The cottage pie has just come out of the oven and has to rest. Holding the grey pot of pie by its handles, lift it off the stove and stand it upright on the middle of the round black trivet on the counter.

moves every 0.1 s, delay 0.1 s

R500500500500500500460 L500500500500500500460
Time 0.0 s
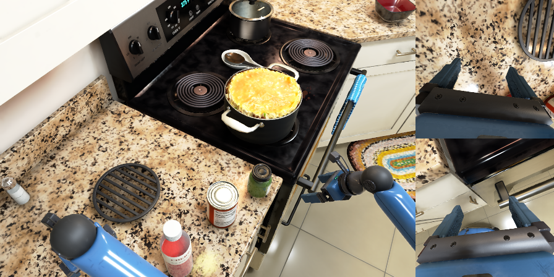C551 R585726382457582537569505572094e655692295 L431692317484597519568496573094e504669272

R501498502501499500460 L501496502500501501460
R502494504502498499460 L502490505501503503460
R503490508504497499500 L504481510502506507500
R504485514506495498460 L506472515503509510461
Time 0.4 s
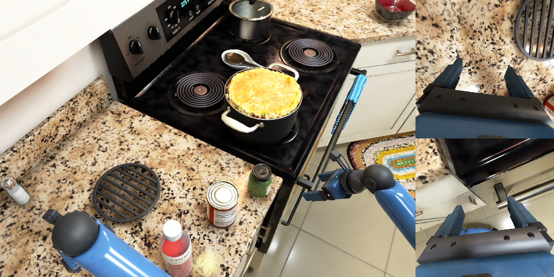C551 R586724383456581538567501574074e654693295 L432687319480595522571499570072e505669273

R506482517508493497500 L510467518503510512500
R507481519508492497500 L512467519503511512500
R506481521509491497500 L515468519502512512500
R505482521510491497500 L516469518502513513500
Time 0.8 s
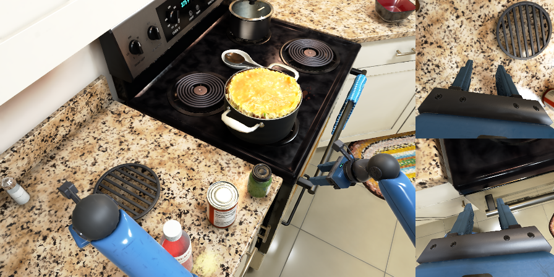C551 R588716392455578543558489581048e650694299 L437673327467589530581511557048e508670276

R504482522510491496500 L518472517502513513500
R504481523510491496500 L520475517501513512500
R505481524511490496500 L522478518500513511500
R505483525511490496500 L523481518500514511500
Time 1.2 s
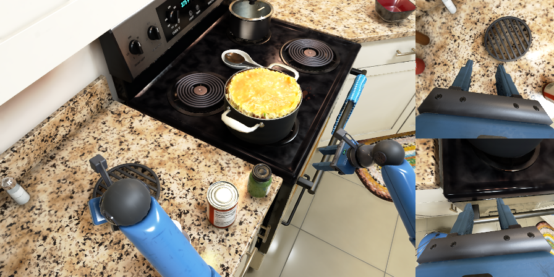C551 R590707402453574548544472585048e646694305 L446661335458582539588526540048e513672279

R504484526511490496500 L524484518500514511500
R504483526511489496500 L525487518499514511500
R504483527512489496500 L525491518498514511500
R503484527513489496500 L525493518498514510500
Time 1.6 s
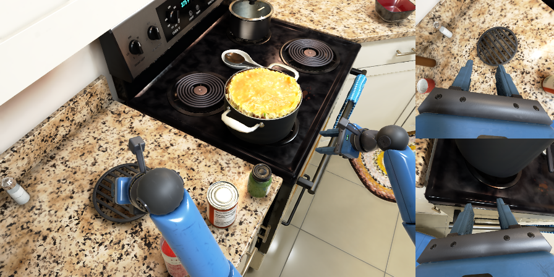C551 R592700414448568552527455585048e643695314 L457655343453575548588542520048e519675282

R502486527513488496500 L525496518497514510500
R503486527512488496500 L525500518497514510500
R503487527512488496500 L525503519496514509500
R502488527513488496500 L525505519496514509500
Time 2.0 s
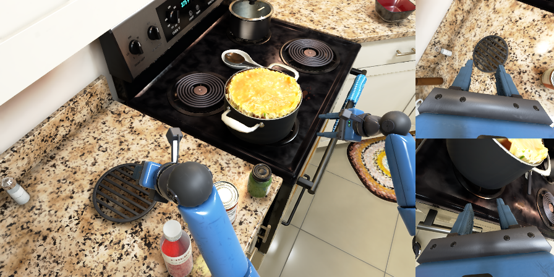C551 R593694426442561555509438578048e641694324 L468655352454570554583556499048e526678283

R502489526513489495500 L524507520496514509500
R502489525513489495500 L524509519495514508500
R502489525513488496500 L524511519495514508500
R502490525513488496500 L524513519495515509500
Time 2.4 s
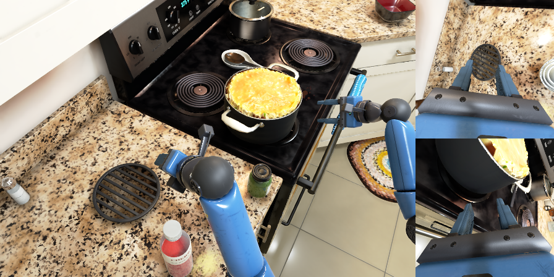C551 R594689438436554555491424564048e640692334 L479659360456568559572566477048e533680284

R501491524513489496500 L524514519494514509500
R501492523513489496500 L525514520495514509500
R502492522512488495500 L525514520495514509500
R502492522512488495500 L525515519495514509500
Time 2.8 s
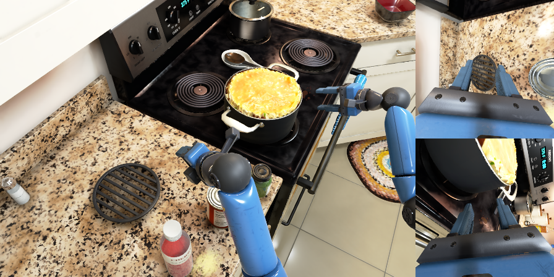C551 R594686448430548553475414545048e641689344 L490666369460568562555572457048e539683283

R501493522513488496500 L526515519496515509500
R501493521513488496500 L526515519496514509500
R502493519513489495500 L526513519496514510500
R502494519512489495500 L527511518497514510500
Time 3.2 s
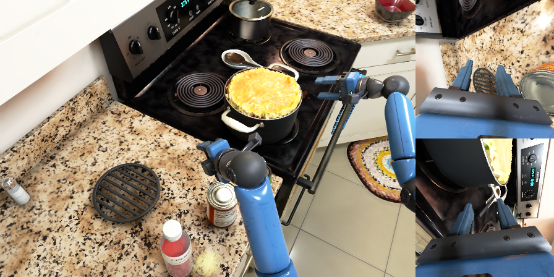C551 R595683458424543548463410522048e642684354 L501672378464566566532575442048e545684282

R502494518512489496500 L527510518498514510500
R502494518513489496500 L527508518498514511500
R501495517512488496500 L528506517499514512500
R501495516512488496500 L528503517500514512500
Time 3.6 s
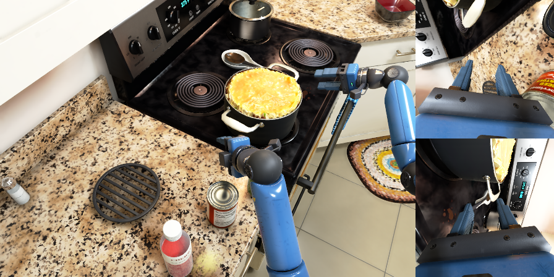C551 R595680466418539542456410497048e643678365 L513676386468562571506576436048e550685281

R502495515512490496500 L528500517501513511500
R502495513511490496500 L527497516502512510500
R502496510509492496500 L522496512502510509500
R501498507506495497500 L514496507502507506500
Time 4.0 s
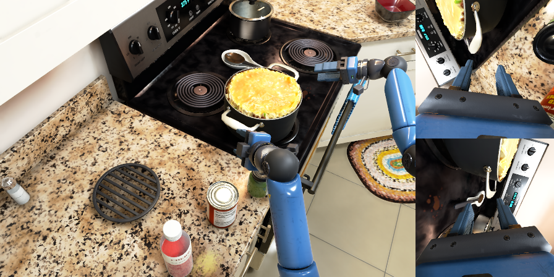C551 R596678472414537535453415476048e645671373 L525675393472556578482576438048e553686281

R500499503503497499500 L507497503501503503500
hold
hold
hold
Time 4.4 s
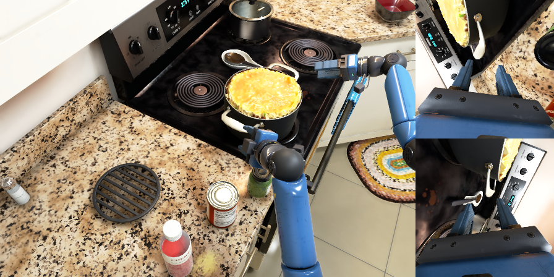C551 R596678473414537534453416472048e645670374 L527675394472555579478576439048e554686282

hold
R500501500
R500506500e500506500 L500505500e500506500
R500512500e500513500 L500513500e500514500
R500516500e500518500 L500518500e500518500
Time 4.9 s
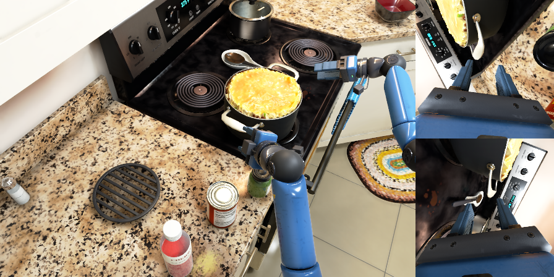C551 R596681473414537534453416472048e645673374 L527678394472555579478577439048e554689281

R500515500e500516500 L500515500e500516500
R500509500e500510500 L500509500e500510500
hold
hold
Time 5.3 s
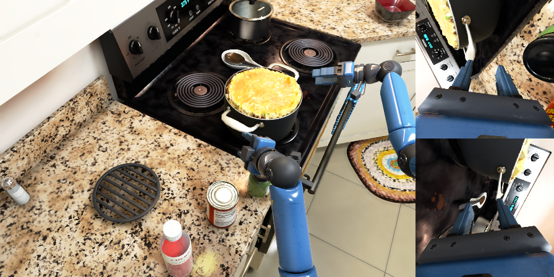C551 R596686473414537534453416472048e645678374 L526682394472555579478576439048e554693282

hold
hold
L500500500
R499499502500500502500 L500499502503501500500
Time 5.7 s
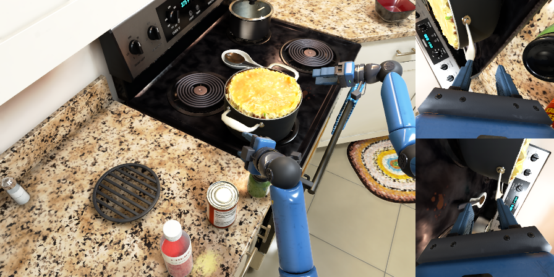C551 R596686473414537534453416472048e645677374 L527682394472555579478577439048e554693282

R497497505501500504500 L499499504506501501500
R495495507501500508500 L497499508510500502500
R493494509502499511500 L496498511514499502500
R491493509502499513500 L496498512516499502500
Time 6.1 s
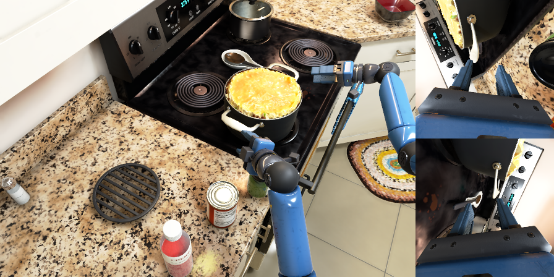C551 R594684476410527534463412470048e645675377 L525682398471542586476584451048e554695278

R489494509502499514500 L496498513516500502500
R484497509502500512500 L496500515514500502500
R479498509502500509500 L494501518511500501500
R471500510501500505500 L492503523507500500500
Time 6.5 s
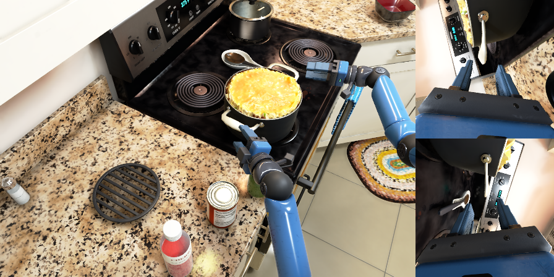C551 R587682480406509534480408468048e643671381 L524681405470522593474592470048e554696276

R466502512 L491505527
R469503511 L492505525
R475502509 L493504520
R483500506 L496502512
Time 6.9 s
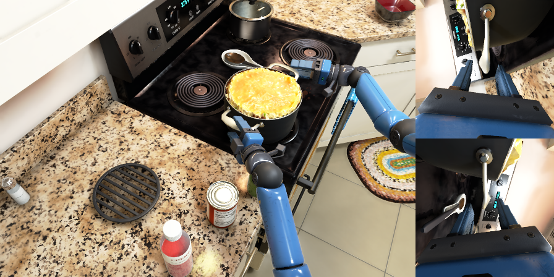C551 R573683485406507534481407468048e636662387 L520684416470520593475593472048e552692285

R491499503 L498501506
R496499500 L500500502
L501499500
hold
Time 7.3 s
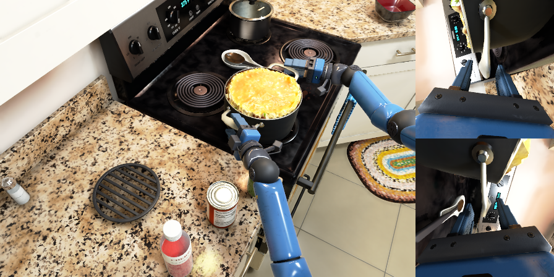C551 R571683486406507534481407467048e635659389 L519684417470520593474592472048e552691286

hold
R501500500500500500460 L500500500500500500460
R500500500500500500460 L500500500500500500460
R500500500500500500460 L500500500500500500460
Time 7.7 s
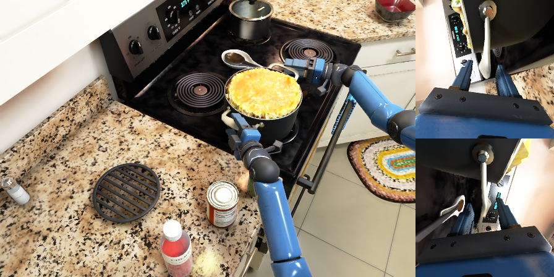C551 R571683486406508534481407468048e635659389 L519684418470520593474592472038e552691286

L500499499500500500462
R501499499500500500466
hold
R501503501
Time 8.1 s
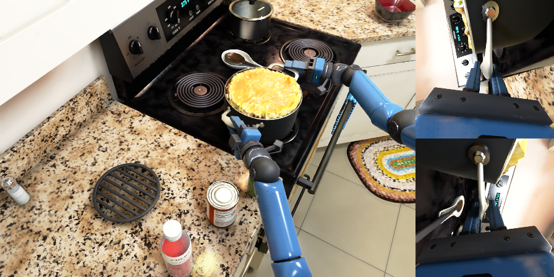C551 R571682486406507533482407468020e635659389 L520683418470519594474593473020e552690287

R501501501 L499500499
R501498501 L499497499
R501492501 L499491498
R501485501 L499484498498500501500
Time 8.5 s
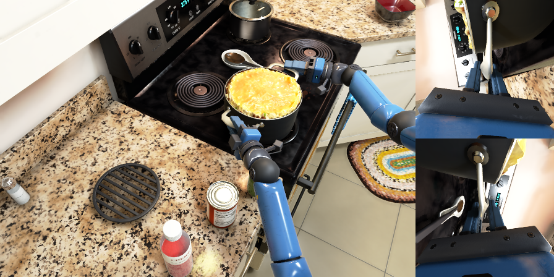C551 R571683486406508533481407469020e635660389 L520683418471519594475593473020e552691286

R501477500 L498476498
R501468498 L498469496
R501459495 L499462492
R501457492 L500460489
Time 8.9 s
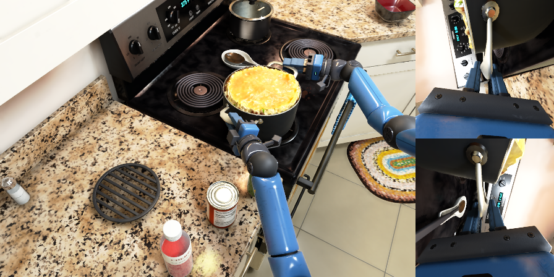C551 R569680487406511533479406473020e635663387 L518680420471522593476593471020e551690287

R501461491 L500464488
R502468492 L500470489
R502476494 L500477491
hold
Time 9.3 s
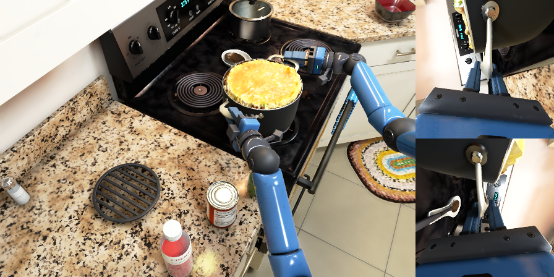C551 R569673486406511533479406472019e634664385 L518673418471521593477593471020e551689289

R503482495
hold
R504481493
L502480490
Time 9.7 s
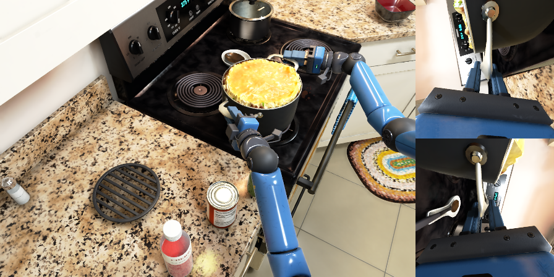C551 R568673487406511533479406472019e634664386 L517674419471521593477593472020e551689289

R501480491 L500478488
R498477489 L497476486
R493472484506500502500 L492471481
R488467479 L488466475500500503500
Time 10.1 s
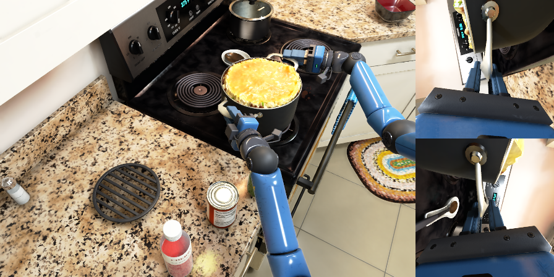C551 R566670484406510533480406472019e633667384 L515670416471521593476593472020e550689288

R483461473506499502500 L483460469
R480456469 L481455464501499503500
R479454466506499502500 L479453462
R479455466507499502500 L479453462
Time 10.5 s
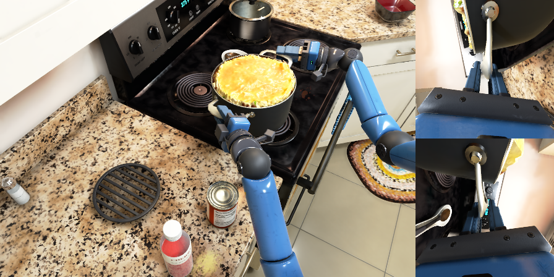C551 R556658474406510532481406472019e629672378 L506659405470521593477593471020e546690286

R478456466 L478454462501499504500
R477457467507499502500 L478456462
R476458467507499502500 L477457462501498503500
R476459467507499502500 L477459462
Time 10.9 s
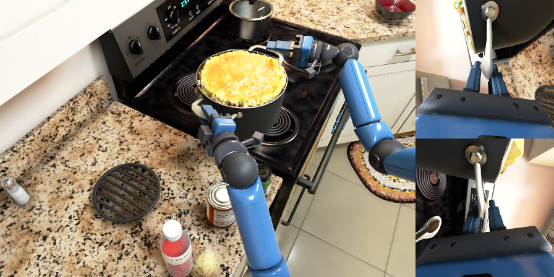C551 R544645462405508530482406471019e623675374 L495646392468520593476593471020e540689285

R475461466507499502500 L476461461501498503500
R473463466507499502500 L475463461
R472465467507499501500 L474461461
R471467468507499501500 L473464462501498502500
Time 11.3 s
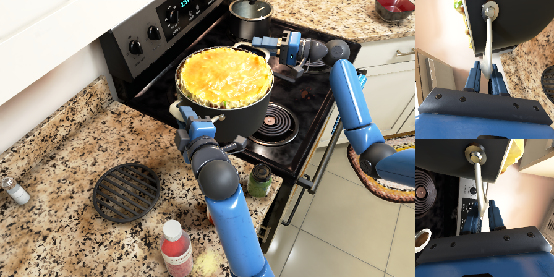C551 R531636451405507529484406471019e617675372 L483636381466520592475592471020e533687284

R470468469507499501500 L472470463
R469472470508499501500 L471475464502498502500
R468477471507499501500 L469479465
R467482472506499501500 L468483466500498502500
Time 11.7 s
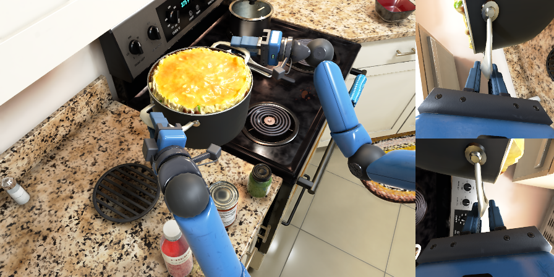C551 R512629438404507527485406470019e606672368 L466629367464519591475592471020e521683281

R466486473506499501500 L468487466
R466490474507499501500 L468491468501498501500
R467496475507499501500 L468497470
R467500477506499501500 L469500471500498501500
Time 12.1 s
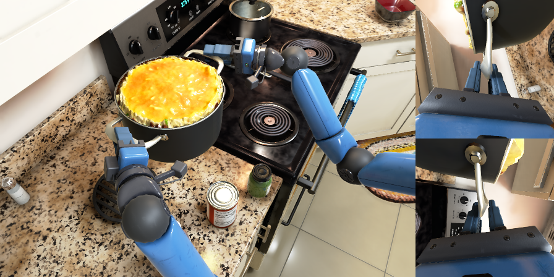C551 R493630429403506525486406470019e597670364 L449630357462519591476593471020e513682275

R469504479 L470505473
R471507480507499501500 L472509475
R473513482 L474514476500498502500
R475517483 L476517478
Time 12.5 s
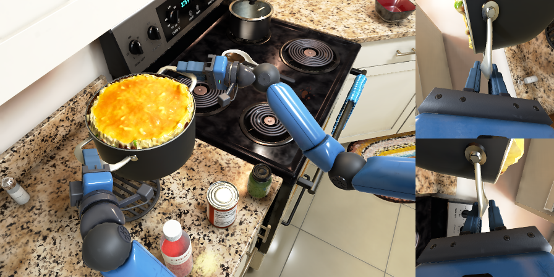C551 R476640421403506523487406469019e590668359 L433639348461518590476592471020e510682268

R478520485506500500500 L479521480
R481522487506499500500 L482524481500498501500
R485524488 L485526483
R489524489 L488526484
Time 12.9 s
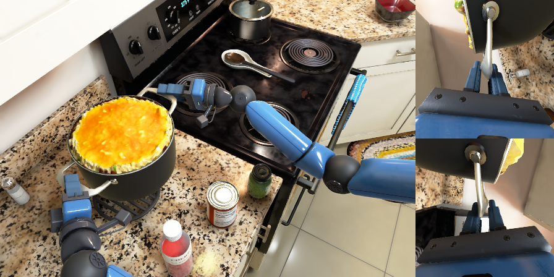C551 R463656416402506521487406469019e585666356 L421655343460518590476592471020e510684263

R494522491 L493524486
R498519492 L497521488
R501513494 L500514489
R504508496 L503509491
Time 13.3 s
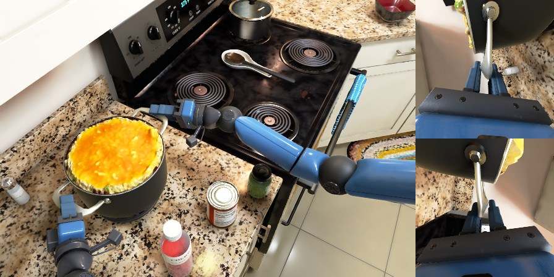C551 R457671414402507521487406469019e582664355 L415670340459518590476593471020e512686260

R506504497 L505505492
R507500497 L506502492
R507497497 L507499492500499501500
R508495497 L507497492
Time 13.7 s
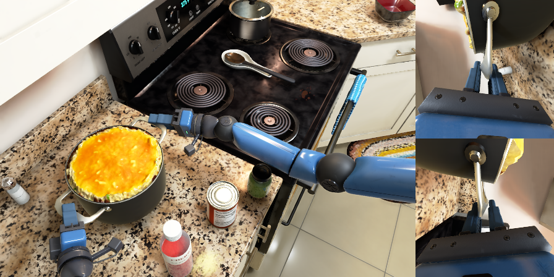C551 R456678413402507520487406469019e581662355 L414678339459518590476593471020e513687260

R509494497 L507496493
R509494498 L507495493499499501500
R509498498 L507498494
R509502498506500501500 L506500495
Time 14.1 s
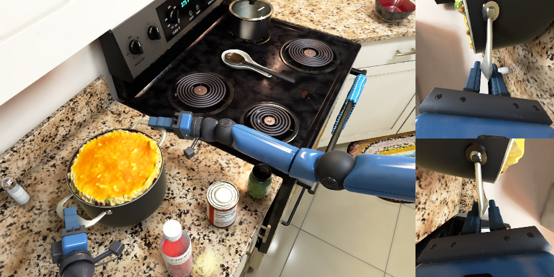C551 R456679412402506521487406468019e579659356 L414680338459518589478593471020e513687259

R508506499 L505502496
R508508499505500500500 L505505496
hold
hold
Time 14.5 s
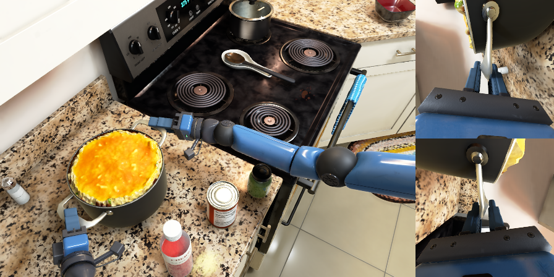C551 R456679412402504521489406468019e578657356 L414680338459518589478593471020e513687259

R508510500505500499529 L504508497498500503528
R508507500 L504505497
R508506500 L504504497
R505503498 L504502498
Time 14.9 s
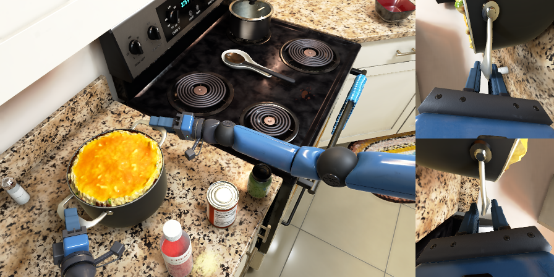C551 R457680413403504522489407466035e578657356 L414680338459517589478593472020e513687260

R502498497502499499500 L504501498
R502498496 L504502498
R505500496500499497500 L504502496497500500500
R511502497499499495500 L506502492496500498500
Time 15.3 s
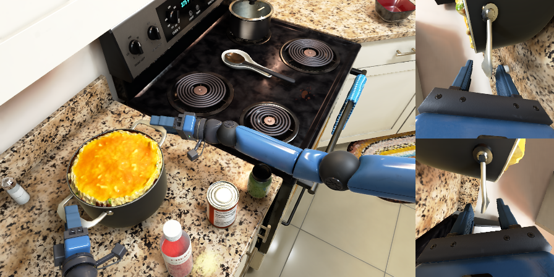C551 R459680411402506521487408464048e581662355 L416680336458519589476592469048e514687259

R520501497499500495500 L509500485495500497500
R527500495499501494500 L511498480494500497500
R530499493499500493500 L512496476493500497500
R535497492498500493500 L514494472493501497500
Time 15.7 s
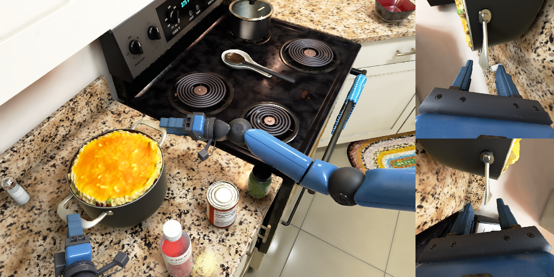C551 R469680410403516521478409466048e591675351 L420679328459529587480590461048e516689256

R538495491498500492500 L515492469493501496500
R537492492498500493500 L514488470493500496500
R532489493499500494500 L512486474494500497500
R522490495499500496500 L509488483496500498500
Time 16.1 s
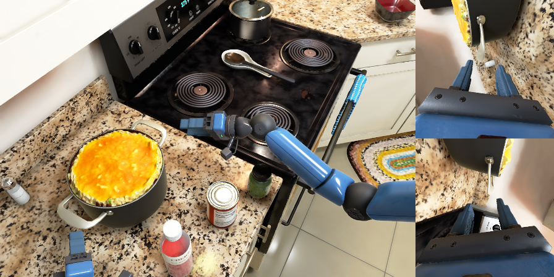C551 R485677406406527521468411468048e601684346 L426675315461539583484586452048e517691252

R512492498499500498500 L505491491498500499500
R504496499 L501495496
hold
hold
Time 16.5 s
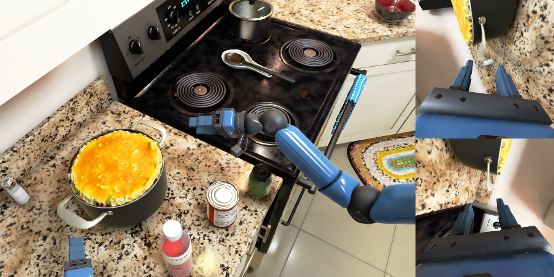C551 R489675406406529521466411469048e602685346 L427672313461541582485586450048e517690251

hold
hold
hold
R500498500 L501499500
